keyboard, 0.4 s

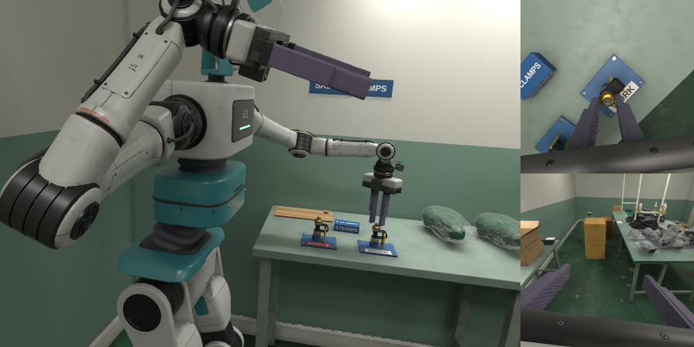R 130 -18 493, 93 29 -21, -25 11 -96, 128. L 447 438 1244, 0 100 0, 63 0 -77, 28. Base. Camera 1285, 1 22 97, 100 -5 0

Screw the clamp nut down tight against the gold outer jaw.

L> d5 r66 w4 i8 l9 z28
